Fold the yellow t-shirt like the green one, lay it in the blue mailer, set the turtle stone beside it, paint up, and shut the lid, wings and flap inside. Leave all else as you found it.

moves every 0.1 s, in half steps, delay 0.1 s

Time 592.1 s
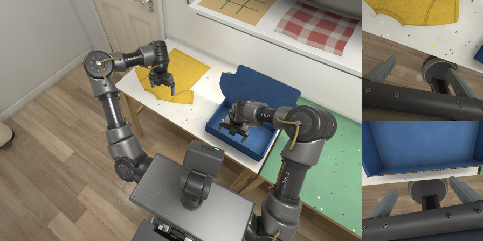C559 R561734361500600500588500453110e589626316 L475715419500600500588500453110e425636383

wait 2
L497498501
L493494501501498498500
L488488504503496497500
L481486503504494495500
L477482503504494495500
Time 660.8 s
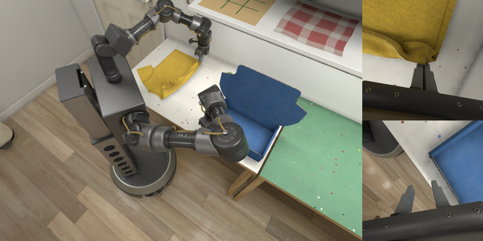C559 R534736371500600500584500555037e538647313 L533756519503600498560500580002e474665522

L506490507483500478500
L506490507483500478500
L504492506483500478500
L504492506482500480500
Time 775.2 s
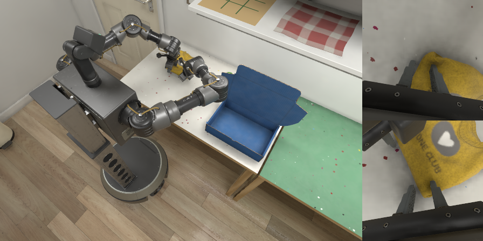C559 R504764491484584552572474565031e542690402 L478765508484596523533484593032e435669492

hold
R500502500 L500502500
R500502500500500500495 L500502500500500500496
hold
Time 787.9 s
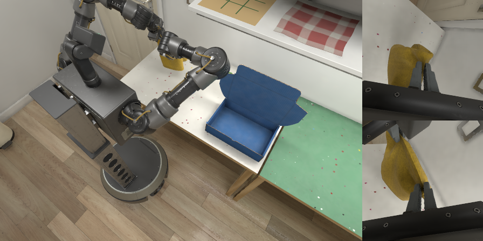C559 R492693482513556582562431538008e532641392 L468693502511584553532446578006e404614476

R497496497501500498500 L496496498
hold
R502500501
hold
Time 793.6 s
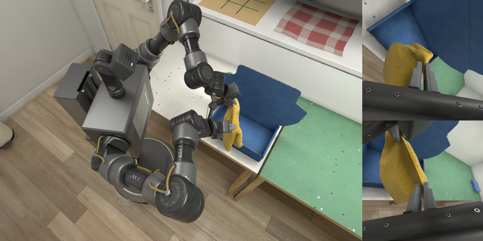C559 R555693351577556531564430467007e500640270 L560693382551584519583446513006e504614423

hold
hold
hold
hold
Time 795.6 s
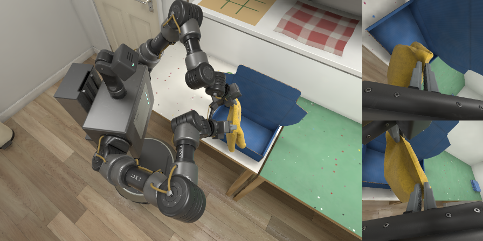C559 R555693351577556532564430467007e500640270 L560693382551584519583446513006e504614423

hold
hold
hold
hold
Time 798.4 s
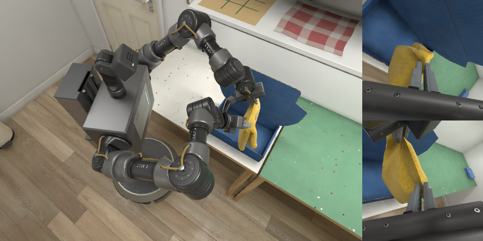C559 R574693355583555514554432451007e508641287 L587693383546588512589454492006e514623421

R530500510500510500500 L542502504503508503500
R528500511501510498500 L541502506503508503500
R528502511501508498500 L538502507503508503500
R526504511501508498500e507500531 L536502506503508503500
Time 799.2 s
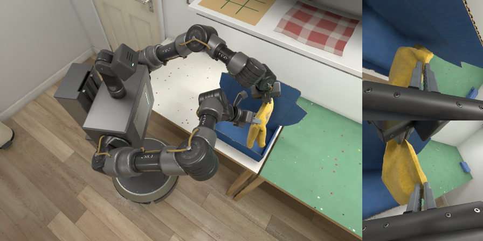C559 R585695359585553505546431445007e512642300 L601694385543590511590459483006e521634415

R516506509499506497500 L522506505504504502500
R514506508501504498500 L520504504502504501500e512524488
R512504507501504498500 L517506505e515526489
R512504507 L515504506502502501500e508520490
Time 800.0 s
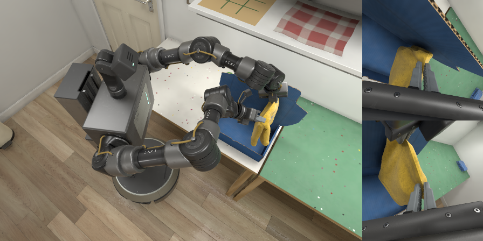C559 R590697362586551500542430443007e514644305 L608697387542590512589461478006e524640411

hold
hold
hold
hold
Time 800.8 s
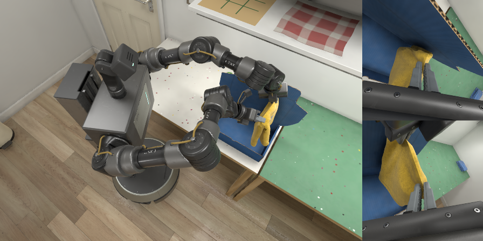C559 R590697362586551500542430443007e514644305 L608697387542590512589461478006e524640411

R500510500 L500514500
R500518500 L500518500
R502520501499500497500 L500520500499500497500
R502520501 L503522499
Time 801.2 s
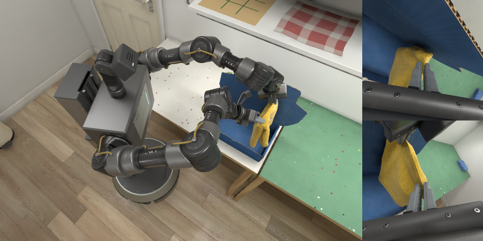C559 R590700362586551500542429443007e515646305 L608700387543590512589461478006e525641413

R501522498 L503522499499500497500
R502524496498500499500 L503524497497500497500
R504524495499500497500 L504522495495500496500
R505522498499500497500 L506522496495500496500
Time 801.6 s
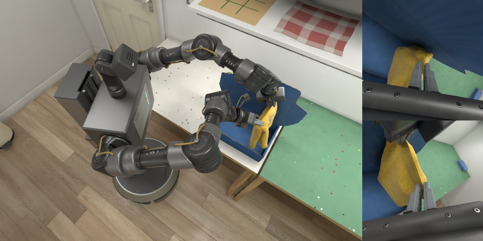C559 R591705361587550500541428444007e517649305 L609705386545589510588458479006e527642416

R506522496499500497500 L506522496496500494500
R510522491497500497500 L509522493495502491500
R516520487 L515520489494500489500
R522518483499500497500 L522518483490500487500e518522520
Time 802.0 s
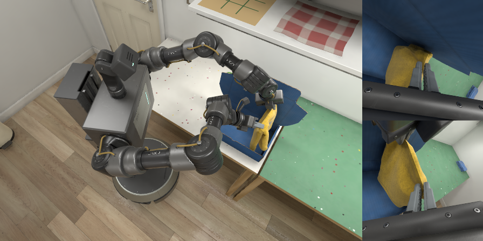C559 R593709360588548499540427445007e518653305 L611709385550587507586452481006e529643420

R526516480499500497500 L526516480489500485500e519526521
R528514479497500497500 L528514479489500485500
R528512479e502508490 L528510479489500485500
R526508478499500497500 L527508481488500486500
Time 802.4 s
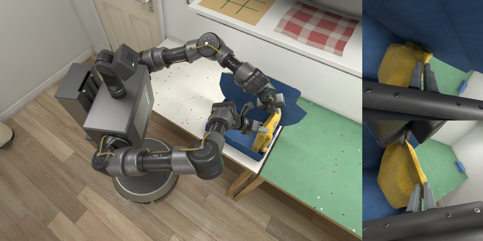C559 R599713355589546498538425446007e519656302 L617713380559581500580441485006e532648423

R526504480 L527506481490500487500
R525506482499500497500 L525506482492500488500
R525504482 L523504481492500488500
R522502483 L521502485492500488500
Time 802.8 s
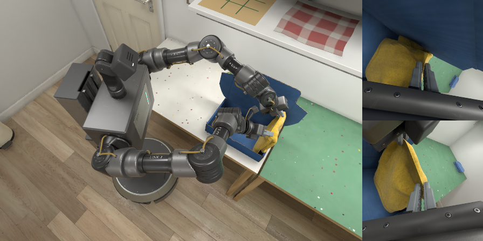C559 R605714351589545498537424446007e519658299 L622714376566575495574434489006e534651423

R517500485 L521502487494500489500
R516500487 L516502487495502491500
R513502490 L514500488496502494500
R508500492 L509498495497500497500
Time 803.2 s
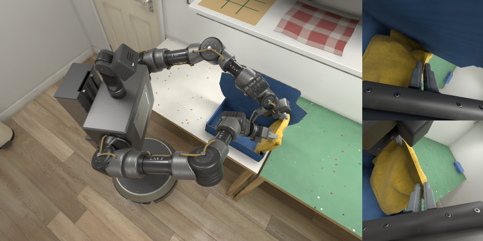C559 R608714349589545498537424446007e519659298 L626714374570571492571430491006e535654423

hold
hold
hold
R499500502
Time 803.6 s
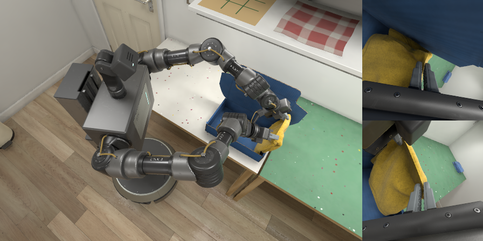C559 R608714349589545498537424446007e519659297 L626714374570571492571430491006e535654423

hold
R500500500
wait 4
R497504501 L497504501
R497510503 L497510501502500501500
R494512504501500503500 L497512503503500503500
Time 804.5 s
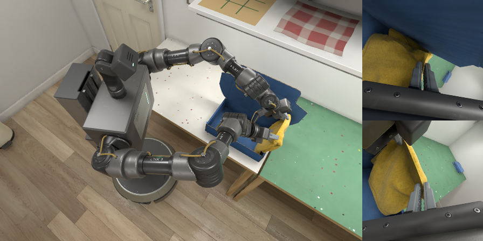C559 R608715349589545498537424446007e520660298 L626715374570571492571430491006e535654423

R494510504 L494512504504500506500
R491508505 L491508507504500506500
R487506510502500501500 L485506509506500507500
R481502514501500503500e499492508 L481502514507500509500
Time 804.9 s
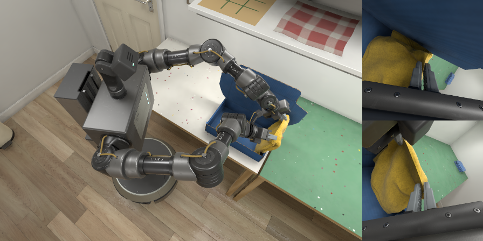C559 R607717350589546499538425446007e520661298 L624717375567574494573433489006e535654422

R476502516501500503500e499490513 L476502516508500512500
R473502519501500503500 L473502519510500513500
R473504519503502503500 L473504519510502513500
R473506519503502503500 L474504520509502515500
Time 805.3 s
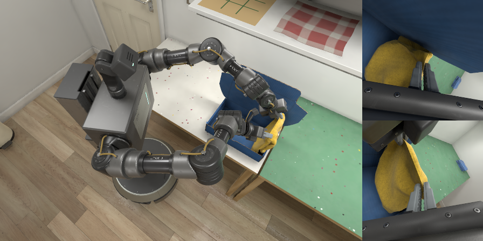C559 R601717354588548499540427445007e520659300 L619718379560580499579441485006e534652422

R475508518502500505500 L474506520511500515500
R475508518504500506500 L475508518511500515500
R473510517504500506500 L473510517509500515500
R475512518504500506500 L473512517510500513500
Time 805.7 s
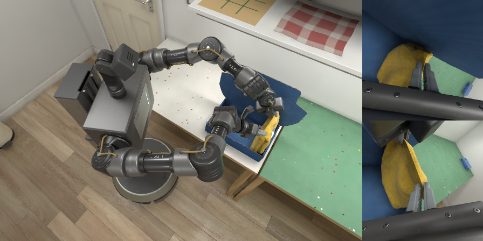C559 R596719357586551500542430443007e520660302 L614719383551586505585451480006e533651421

R474514520503502508500 L475514518510500513500
R475514518505502509500 L475516518510500513500
R475516518507500509500 L475516518508500512500
R476518516507500509500e501500507 L475518518508500512500
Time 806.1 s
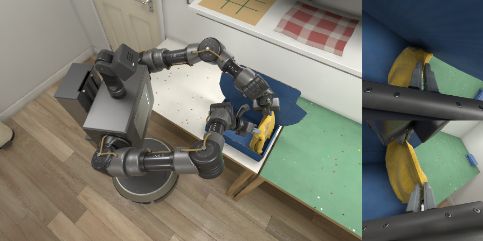C559 R591722361583556501545434440007e521661304 L609722386544589510588459478006e533651420

R475522518506502511500 L475520518508500512500
R475522518506502511500 L474522520506502511500
R473524519508500512500 L473524519506502511500
R473526519508500512500 L474526520505500509500
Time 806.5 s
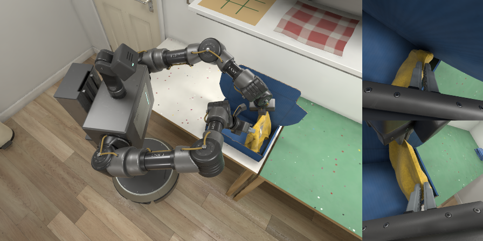C559 R585727365578563504550441437007e521662306 L603727390536592514591468475006e534651421

R473528519508500512500 L473528517505500509500
R473530519508500512500 L473530519505500509500
R475530518507500514500 L473530519505500509500
R475530518507502514500 L475530518505500509500
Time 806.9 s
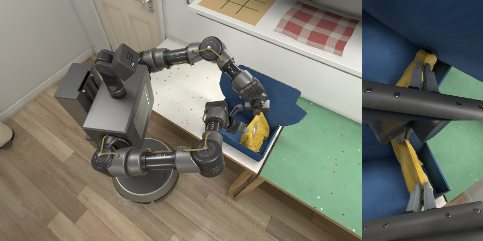C559 R580732368573568507555449434007e522665306 L598733394531593517593474474006e535652424

R476530516508502512500 L475530518505500509500
R476530516508500512500 L475530518503500508500
R476530516507500514500 L476530516503502508500
R478530517507500514500e503512503 L479530515503502508500
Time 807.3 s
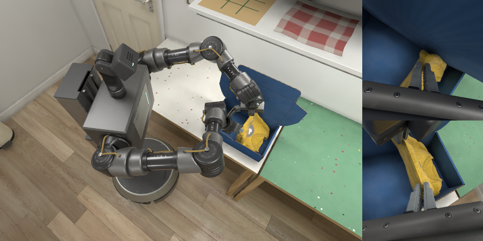C559 R575739372566575511559459431007e523669307 L593740398525595520594481473006e536654427

R479532515507500514500 L479530515505500509500
R479530515508500512500 L479530515505500509500
R479530513508502512500 L481530514503500508500
R479528513507502514500 L481530514503500508500
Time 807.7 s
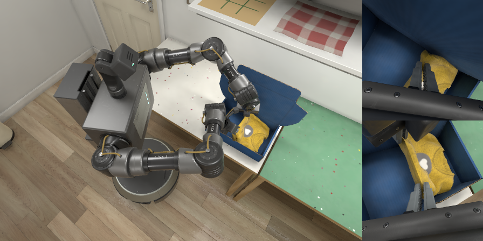C559 R571745375560579515562467429007e524672307 L589745400521595523595486472006e537657428

R481528514507500514500 L481528514503500508500
R484526513508500512500 L482526512503500508500
R485526511508500512500 L485524511504500506500
R485524509508500512500 L485526511502502505500
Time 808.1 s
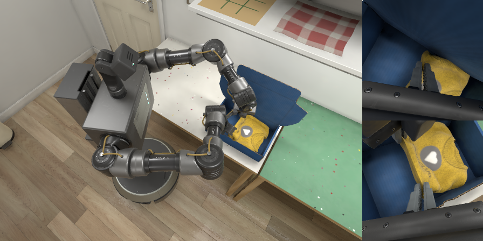C559 R567752378551584519564478427007e525677307 L585752403515596525596492472006e538660428

R485524509506500511500 L485524511500502504500
R485522509505500509500 L487522510500500504500
R487520510503500508500 L488520508
R489520506503500508500 L489518506501500503500
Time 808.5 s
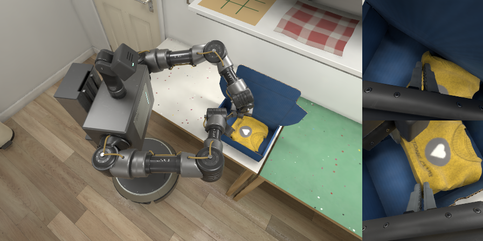C559 R565756380546586522565484426006e525681306 L582756405513596525596495471006e539663430

R491518507504500506500 L490516504
R494510504 L494510504
hold
hold
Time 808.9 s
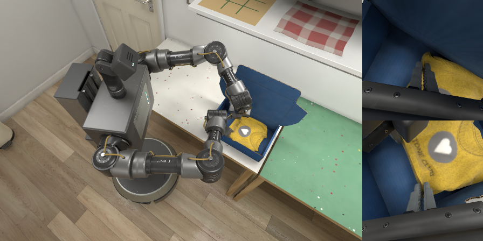C559 R563759381543587524566488426006e525683306 L581759406512596526596496471006e540664431

hold
R501500498499500502509 L500500500500500500509
hold
hold
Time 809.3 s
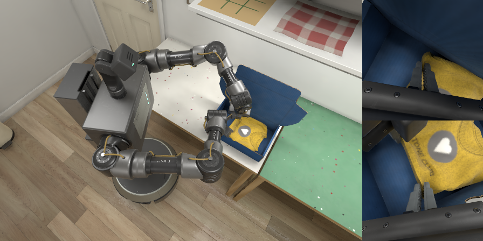C559 R563759381542587523566488426016e525683306 L581759406512596526596496471006e540664431

hold
hold
hold
hold
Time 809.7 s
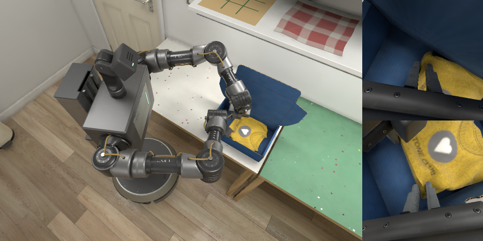C559 R563759381542587523566488426016e525683306 L581759406512596526596496471015e540664431

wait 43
R498500499500500500509 L500500500500500500509
R497498501 L497498501
R497496501 L497496501
R496490500500500500497 L497492501
R496486500500500500490 L498488499
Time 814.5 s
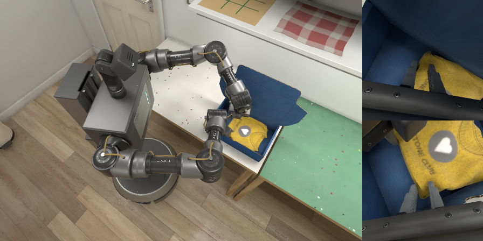C559 R562758381542588523566488426022e525683306 L581758406512596526596496471024e540663432

R496482500 L496484498501500498500
R494480500500500500510e498480499 L496480498
R491480496e498478499 L496480498
R489480495500500500511 L495478496
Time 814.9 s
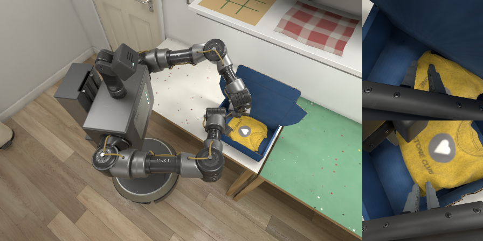C559 R561754380542588523566488426022e525679306 L580754406513596526595495471024e539661432

R490478494 L494480493501500498500
R489476491 L492478492501500498503
R488476488 L493478491
R486476486 L493476491500500500504
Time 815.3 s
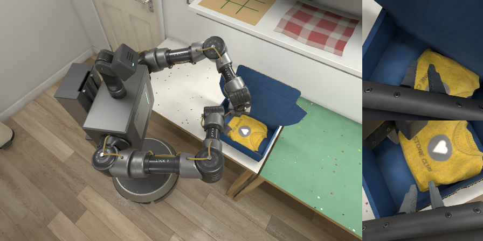C559 R559749379543587523566488426026e524676303 L579750404514596526595494471027e538658432

R486474481498498499500 L493478486498500499500
R485474479498494499504 L491476479497498497500
R483472473496490498500 L489474469497494497500e488476482
R479472467496488500507 L487474462494492498504e483470473
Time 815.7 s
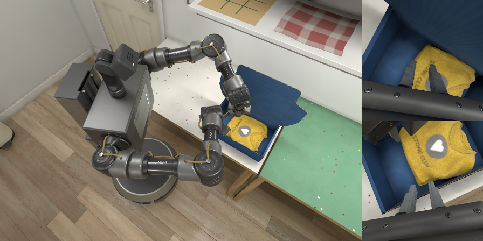C559 R556744374542587524568486428029e523672298 L577745400515596525596492472028e536654430

R475474461494484500500 L485478457494490498500e485476474
R472480458494482500500 L483482456493490497503e491486481
R471484455494480500500 L482486456493490497500
R470492453494480500503 L479492457492490499500
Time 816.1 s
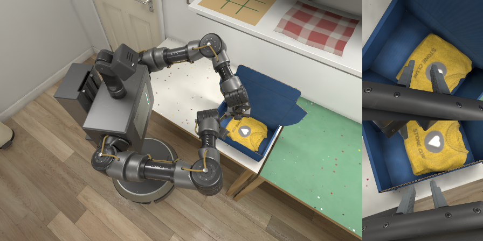C559 R550740366540588525577483438033e520668289 L574741391515597521597489480035e534650425

R469494448491480501500 L477494456490490498500
R467494445490480502500 L474494453489488500504
R464494440490478502500e473486441 L472494452489488500500
R463496437490476502504 L471494449489488500503
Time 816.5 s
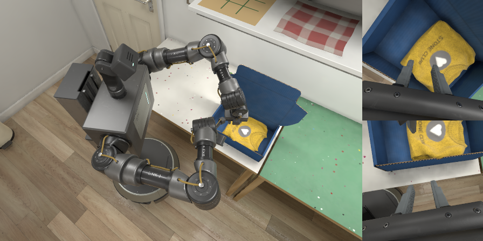C559 R544738354536590525585480451036e515666277 L569740381514598515599487489039e533650422

R463496433490476502500 L471494449487488499500e495494487
R461496432490474504500 L471496449487488501500e491488485
R462498430490474504500 L469496448487488501500e491490485
R462498430490474504503 L469496450487486501505e496500488
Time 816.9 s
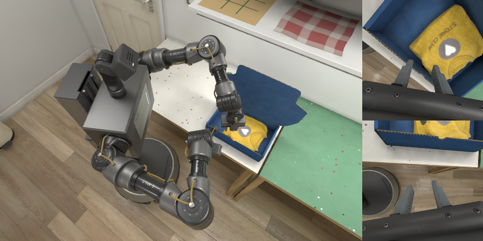C559 R536738340529592525593479469040e508665264 L563739371513599508599487499042e532649419

R461498427490474504500 L469498450486486503500e499504491
R462498430490474504500 L469500450486488503500
R463500433491474505500 L468498452488488504500
R465498433491476505500e447484450 L469498455488488504503
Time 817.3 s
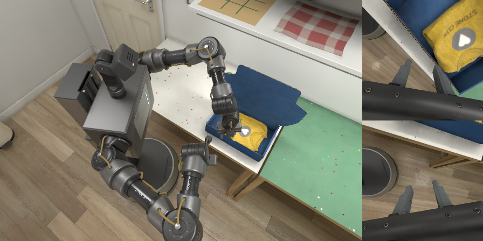C559 R528737325522595523597480489043e498665251 L556739360511599500599489509047e532650417

R466500436491478505500e447478456 L472498458488490502500
R468498441492478503503e450486460 L473500461488490502500
R477500460496484505500 L481500473492492503500
R491500481 L490500487
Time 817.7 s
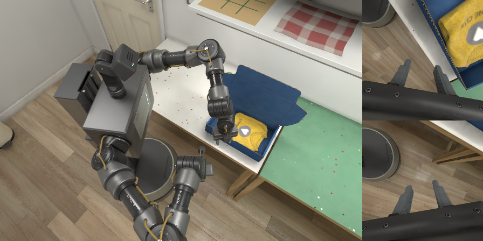C559 R522737314516596522598482504044e488663243 L551738353510599494598491517050e532651415

hold
hold
hold
hold
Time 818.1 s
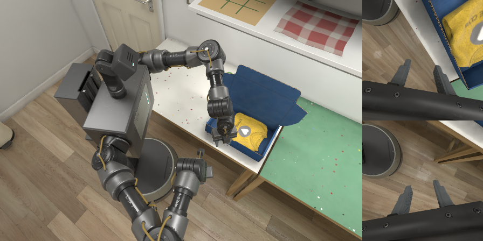C559 R522737313515596522598483504046e488663242 L551739352509599493598492517050e532651415

hold
hold
hold
B500500497
B500500491
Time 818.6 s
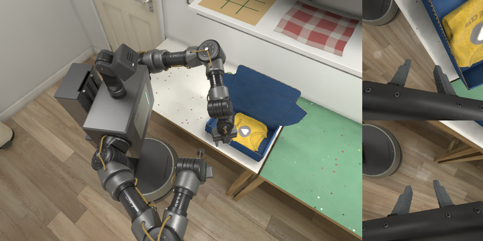C559 R522737313515596522599483504046e488663242 L551739352509599493598492517050e532651415

B500500482
B500500473
L499500497 B500500464
R498500499 B500500457
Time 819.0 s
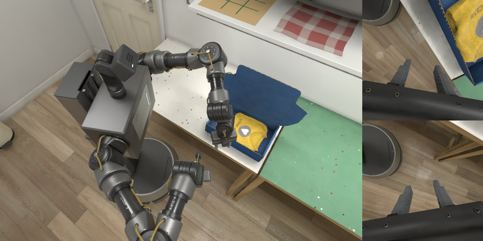C559 R517737307517596521599483498046e477663238 L549739345509599493599492511050e534651406

L499500497 B500500450
R498498499 B500500444
R498498499 B500500437
L498498499 B500500432
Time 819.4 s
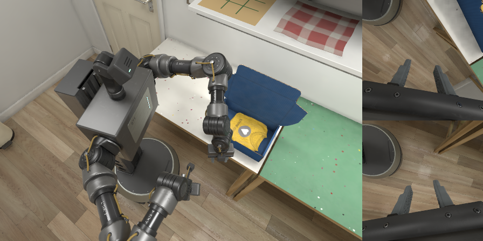C559 R505737293520596518597483483046e453663230 L542739325508599491600492496050e537652387

R498500499 B500500426
B500500424
L498500499 B500500421
B500500418
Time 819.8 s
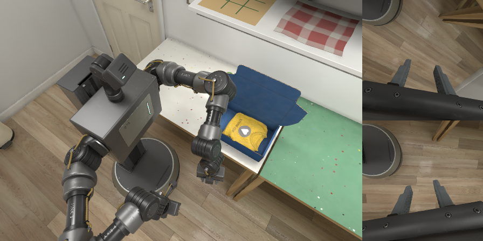C559 R483737277523596513591483462046e418663227 L527739300506599490596492474050e535651361

B500500417
B500500417
B500500418
B500500420
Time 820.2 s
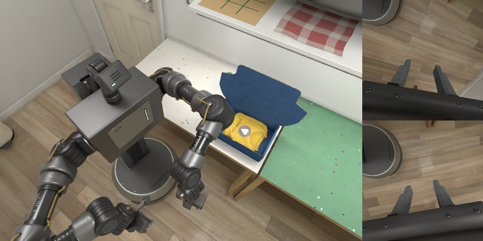C559 R456737265526596507579483440046e380663233 L503739276503599489587492451050e527651334

B500500421
B500500424
B500500429
B500500436
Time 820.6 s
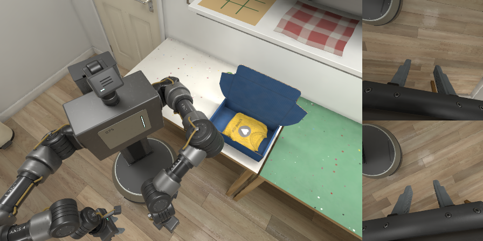C559 R428737260527596501563483424046e348663247 L477739260500599489573492432050e514651311

B500500440
B500500447
L502500501 B500500454
R502500501 B500500461
